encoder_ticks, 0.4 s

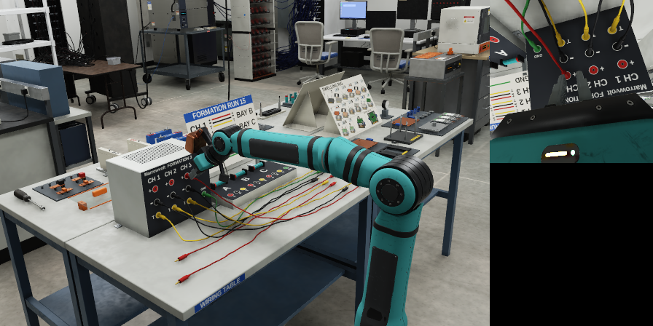R joints 7 -11 104 0 38 0, 712 -78 194, 74 -9 -66, 12 99 0, 20. Camera -305 1071 795, 54 -77 -35, -83 -56 -5
2126,1928,3232,2049,2479,2048,20

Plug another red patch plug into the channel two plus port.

2137,1859,3295,2391,2578,1566,20
